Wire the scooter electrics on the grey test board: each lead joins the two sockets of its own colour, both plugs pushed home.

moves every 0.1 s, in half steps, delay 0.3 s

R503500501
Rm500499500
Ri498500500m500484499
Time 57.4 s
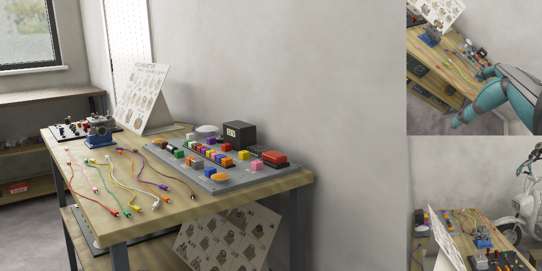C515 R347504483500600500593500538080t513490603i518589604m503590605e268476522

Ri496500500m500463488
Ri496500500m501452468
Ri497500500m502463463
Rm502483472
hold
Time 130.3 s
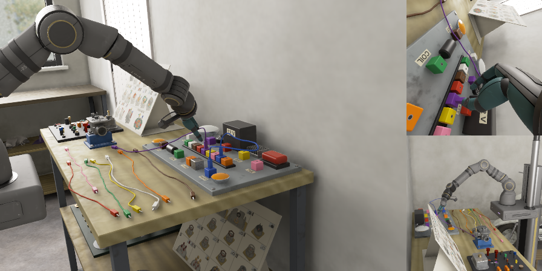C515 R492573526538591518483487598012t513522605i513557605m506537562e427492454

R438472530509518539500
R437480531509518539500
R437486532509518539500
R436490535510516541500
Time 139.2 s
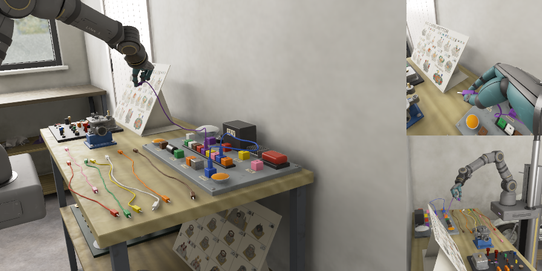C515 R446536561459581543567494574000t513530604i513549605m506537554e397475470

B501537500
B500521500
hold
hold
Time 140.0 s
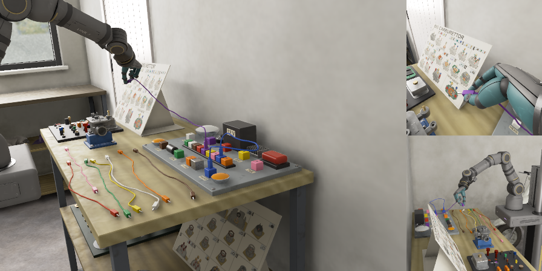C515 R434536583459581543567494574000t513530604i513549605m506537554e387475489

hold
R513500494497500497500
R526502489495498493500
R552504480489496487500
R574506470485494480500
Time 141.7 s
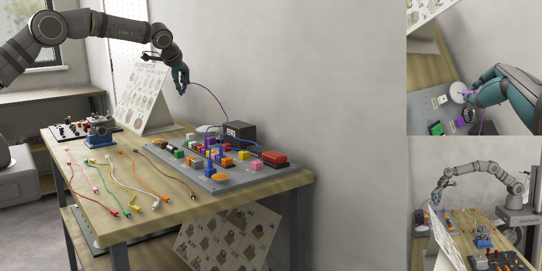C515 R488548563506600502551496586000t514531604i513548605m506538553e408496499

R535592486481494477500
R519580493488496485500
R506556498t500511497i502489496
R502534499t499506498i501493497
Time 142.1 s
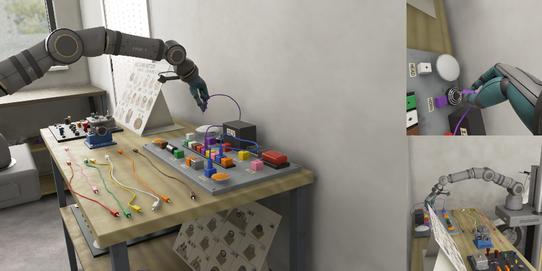C515 R502564557527595487546500589000t514531604i513548605m506538553e413507501

Rt499505499i501494498
Rm500500501
R499498498
hold
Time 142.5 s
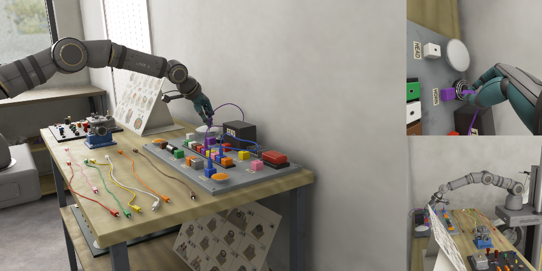C515 R504574557531594484545501589001t514530604i513549605m506538553e414510502

hold
R499502498499500496500
R497506499498500494500
R496512499497500491500
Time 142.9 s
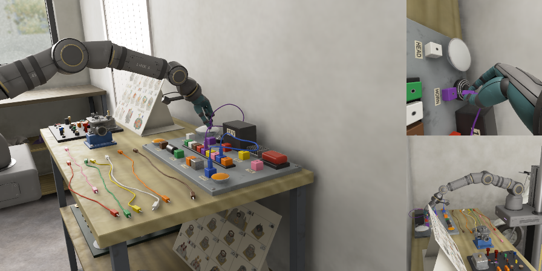C515 R504574557531594484545500589001t513530605i513549605m506538554e414510502

R496516499495500487500
R496514499495500487500
R497510499
R502508499499500496500
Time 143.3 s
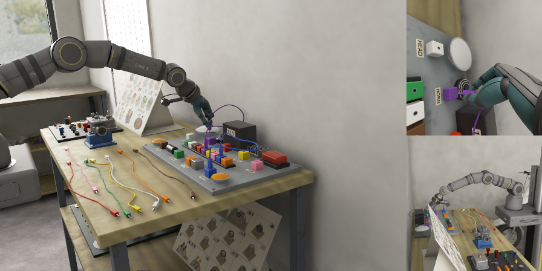C515 R504575557535592482545500589001t513530605i513549605m506538554e412508503

R506508500
R507506502
R506504500
R502506499
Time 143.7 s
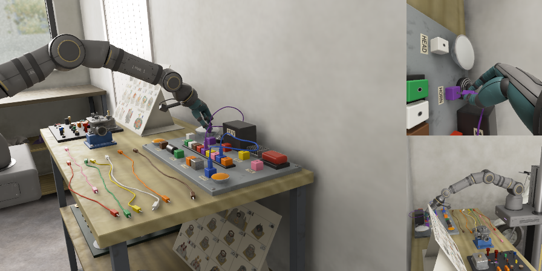C515 R504577557540590481545499589001t513530605i513549605m506538554e412508504

R499508498
hold
hold
Rt501507498i501493498m500500501
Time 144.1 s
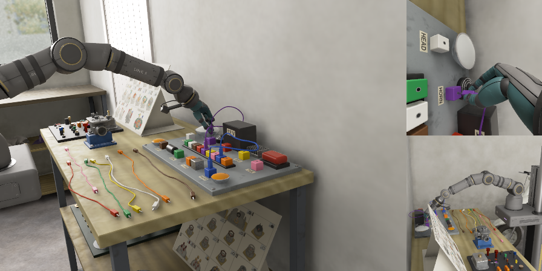C515 R504579557540590481545499589001t513530605i513549605m506538554e412509504

Rt501508497i501492497
Rt502510497i502490497m499500500
R501506497t502516494i503484493
R499512498t503524489i504477488
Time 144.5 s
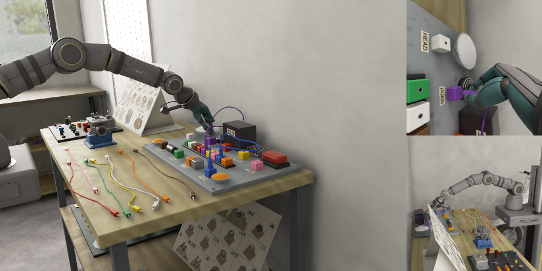C515 R504579557540590481545499589001t513530605i513549605m506538554e412509504

R499516496t503526487i505474486m500500499
R499518496t504526487
R501516496
R501518496
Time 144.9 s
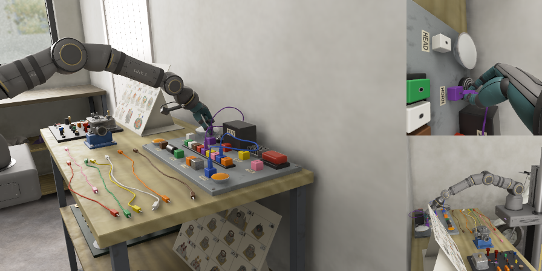C515 R504580557540590481545499589000t513531604i514548605m505538554e412510504

R501520496
R501518496
R500520494
R502522495
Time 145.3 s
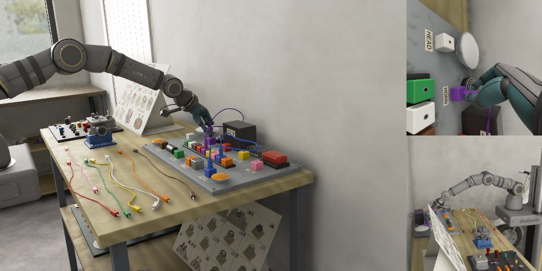C515 R504582557540590481545499589000t513532604i513548605m505538553e413510504

R502522495
R502522493
R502520495
R504518499
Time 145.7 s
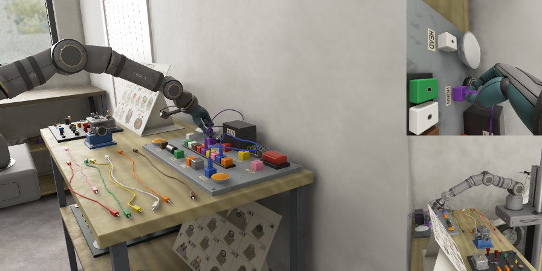C515 R504582557541589482545498589000t512532604i513548605m505538553e413511504

R504512501
R504506501
R504504501
hold
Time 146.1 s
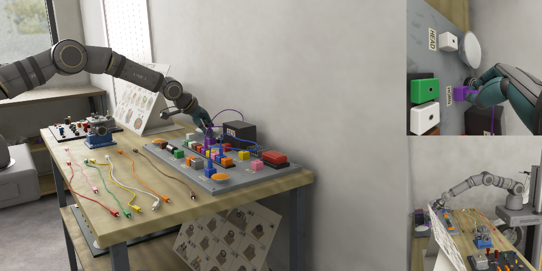C515 R504583557541589481545498589000t512532604i513548605m505538553e413511504

hold
Rt505520492i504481491
Rt501507498i501493498
Rt500499500i500501500
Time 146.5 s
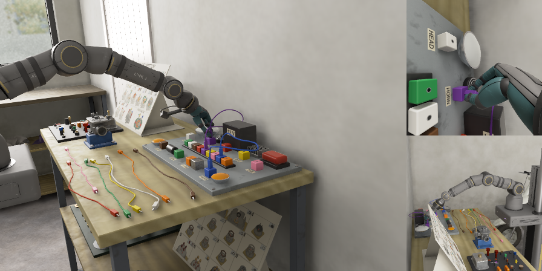C515 R504582557540590481545499589000t513530604i513548605m505538553e413511504

hold
Rt500499500i500502500
Rt500499500i500503500
Rt501494500i500507500m500500501
Rt500492500i499509500m500499504
Rt501491500i499509501
Ri499504501m500498504
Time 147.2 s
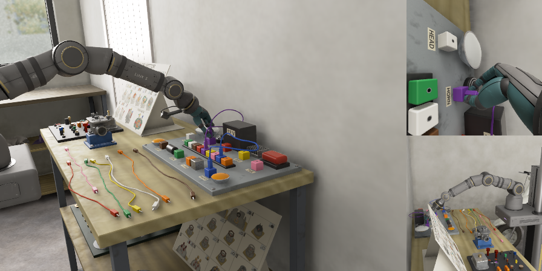C515 R504583557540590481545499589003t512528604i514550605m505538553e413511505

Rt501497500i500500501m500498504
Rt500501500i500498500m500499504
R499498498m500500504
R497494499m500501504
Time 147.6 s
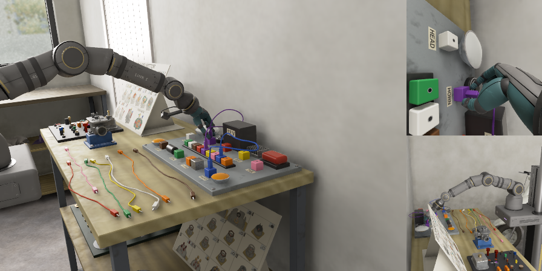C515 R504583557540590481545499589014t513520604i513559606m505536557e413512505

R494486500m500501504
R487472498496496501500m500502504
R482458496490492501500m500503503
R476454487479484505500m500501500
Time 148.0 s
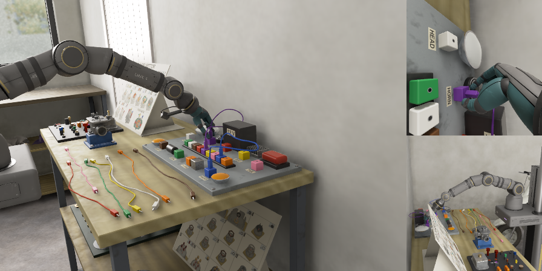C515 R504583557540590481545499589012t513521604i513557605m505535561e412510505

R476456481470480506500
R477462470467476507500
R477466466465474510500m500499499
R477472459466474512500e491486499
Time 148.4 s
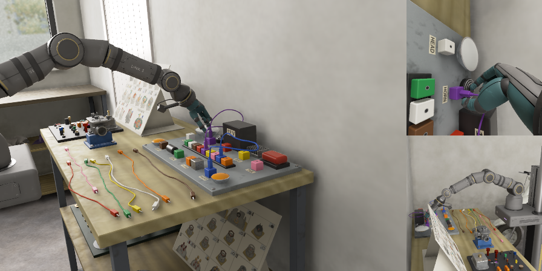C515 R500576555540588476538508592013t513522604i513557605m505537564e410504504

R480476456466474512500m500500499
R480480454466474512500
R482482453466474512500
R481486452466474512500
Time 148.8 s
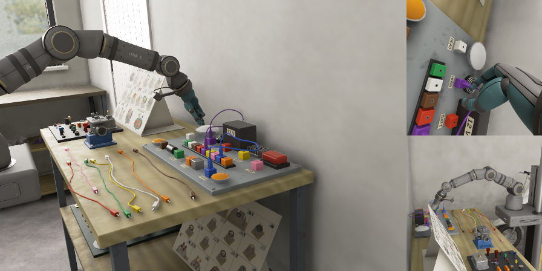C515 R496570548540584463522530593012t513521604i513557605m506536563e408501504

R480488450467472514500
R482490447467472516500
R482492447467472516500
R483494446469474515500
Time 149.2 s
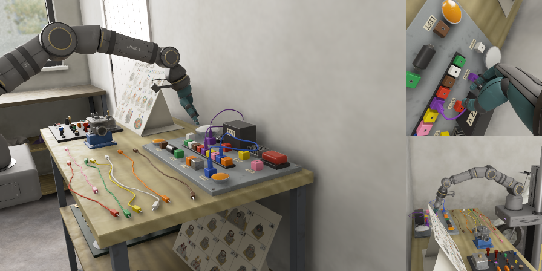C515 R492566539542577453503551586012t513521604i513557605m506537562e408499502

R482496447470474517500
R482496447471474519500
R482498447469472519500
R483500446469472519500
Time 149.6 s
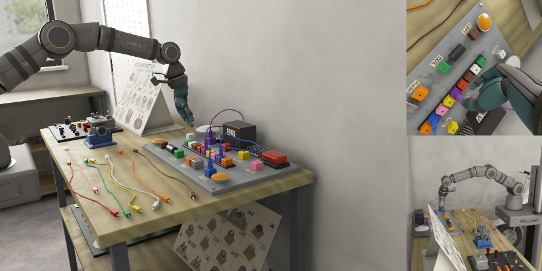C515 R489565529544571445482567572012t513521604i513557605m506537562e408498501

R483502445471474521500
R483502445471474521500
R483502445472474523500
R483504445472476523500
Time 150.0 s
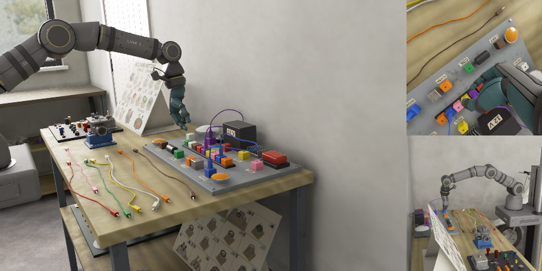C515 R486564519547565440462576552012t513521604i513557605m506537562e408498501

R483506445472476524500
R483508445473476526500
R483508445473476526500
R485510444473476526500
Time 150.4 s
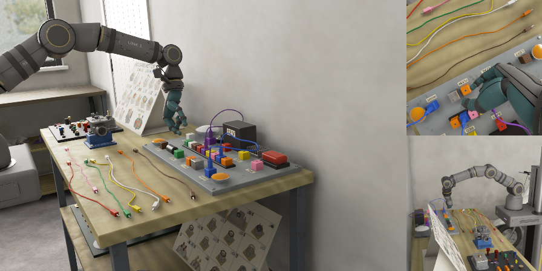C515 R483565508548560436444577530012t513521604i513557605m506537562e409498500

R485510444474478528500
R485512444474478528500
R485514444474478530500
R485516444474480530500
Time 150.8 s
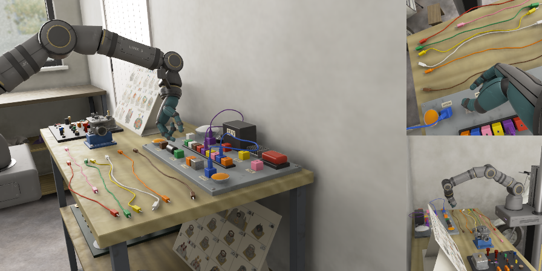C515 R480567498549557434428569507012t513521604i513557605m506537562e409499500

R484518442475482532500
R485522444475482532500
R485524444475482532500
R486528448475484532500
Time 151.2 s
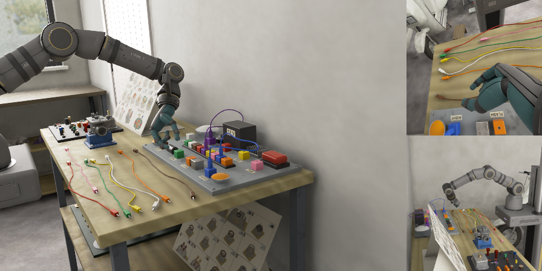C515 R477569487547555431417553486012t513521604i513557605m506537562e411501500

R488530447476484534500
R489536451476486536500
R491540455476488536500
R493542462479490531500
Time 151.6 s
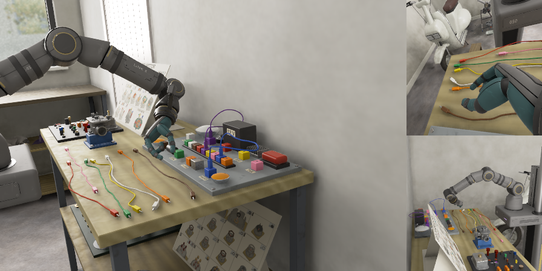C515 R474574477544553427410531469012t513521604i513557605m506537562e413506500

R498540469483492525500
R499532479490494514500
R500522489496498506500
R501510496
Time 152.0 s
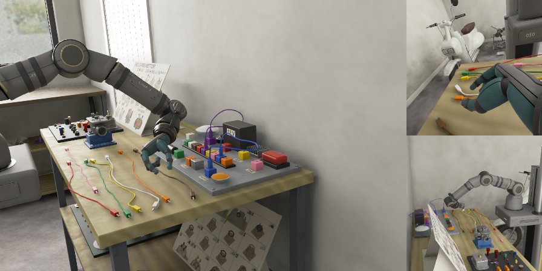C515 R472582469538551423409506459012t513521604i513557605m506537562e417515500

hold
R502500499500500500500
hold
hold
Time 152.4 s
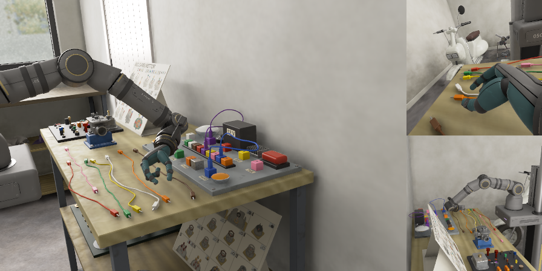C515 R472585466537550422410500457012t513521604i513557605m506537562e418518500

hold
R501502491500498500500
R504508480500494500500
R508516461500490500500
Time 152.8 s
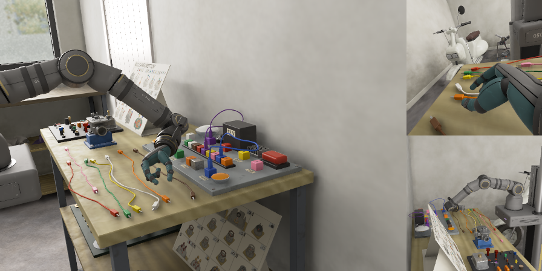C515 R472585466537550422409500457012t513521604i513557605m506537562e418518500

R511524452500486500500
R509530459500488500500
R504530475500490500500e499510504
R502522489
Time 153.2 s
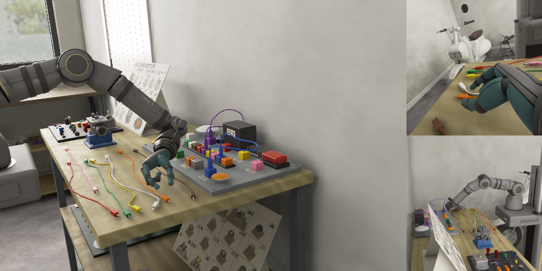C515 R474588461541550424412500452012t513521604i513557605m506537562e418517499

R501512496
hold
hold
Rt500504500i500496500
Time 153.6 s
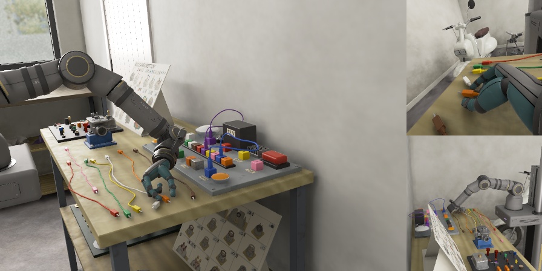C515 R475592457545549425414500449012t513521604i513556605m506537562e418519500

hold
Ri500496500
Rt500503501i500495500
Rt500503501i500494500
Rt500504500i500494500
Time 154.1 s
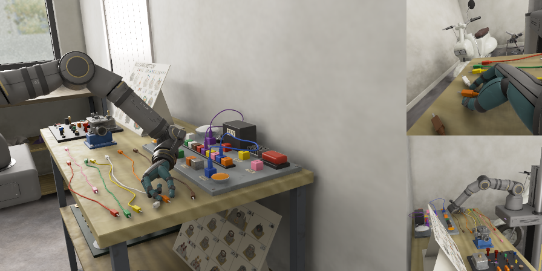C515 R474592457545549425414500449008t513525604i514554606m506537562e418519500

Rt500506500i500493500
Rt499506499i500492499
Rt499504500i500492499
Rt500507498i501489497
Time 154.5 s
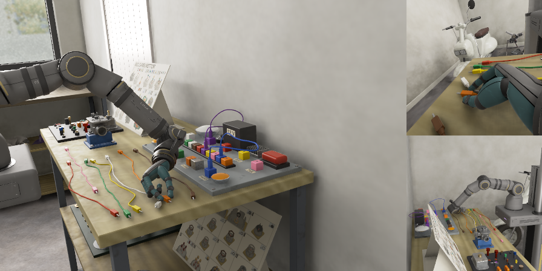C515 R474592457545549425414500449003t513528605i514550606m506537562e418519500

Rt501512496i503484494m500500497
Rt501517494i503480493
hold
Rm500500497
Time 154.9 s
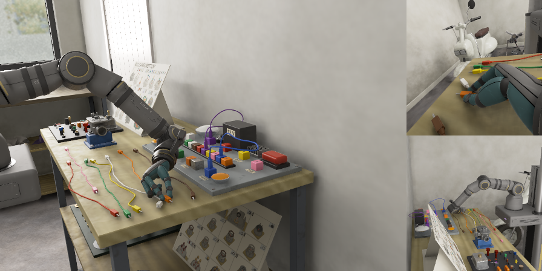C515 R474592457545549425414500449000t514529605i514547606m506537562e418519500

hold
hold
R503498501m500500497
R503490501
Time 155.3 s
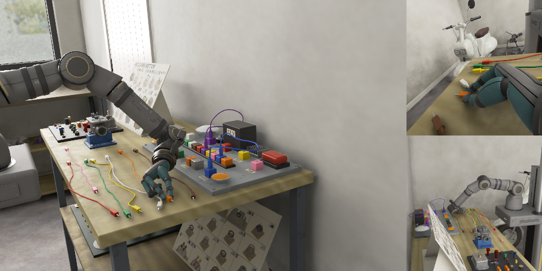C515 R475593457545549426414500449000t514528605i516545606m506537558e418519500

R501478502502502499500
R501464502505506496500m500500498
R501458504509514488500
R501456504513522483500t505518494m500501498
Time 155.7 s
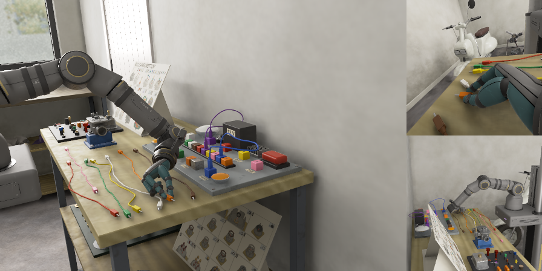C515 R475591457545550426414500449000t511528605i516545606m506537555e418518500

R504458505517528477500t506514496i500488495
R505458507519530476500t506511497i500491497
R506460511519532474500i500491497
R504460511519532474500t503511497m500500501
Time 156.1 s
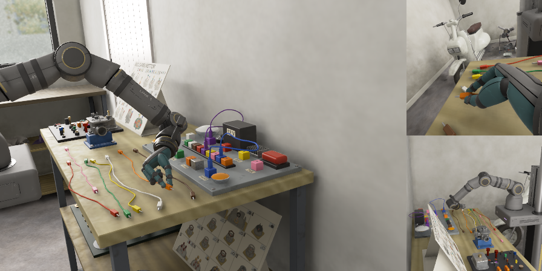C515 R475583458540552424409513460000t511528605i515545606m506538553e418512497

R505460513519532474500
R507460514519532474500
R508460516519532476500
R508462516519530474500
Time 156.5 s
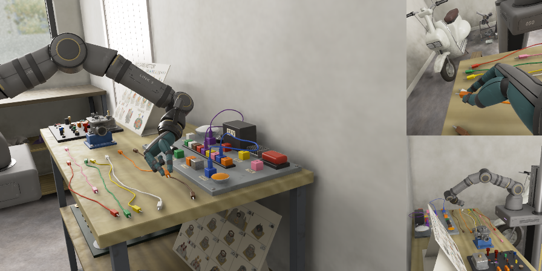C515 R476576461534555424407532482001t514528605i514546606m506538554e417506493

R507462519519530474500
R507466521519530474500
R508466523521532476500
R508466523521532474500t500511497m500499501
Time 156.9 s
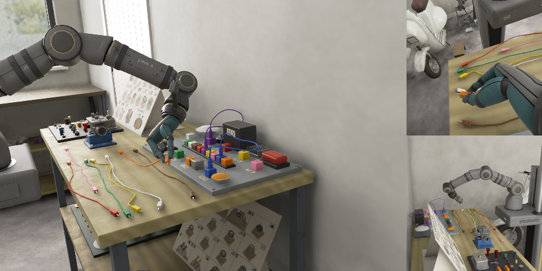C515 R477569464528559424413548506001t514528605i514546606m506538554e416501490

R509468525519532474500
R509470526519530474500
R510472528519530476500
R511474530519530474500
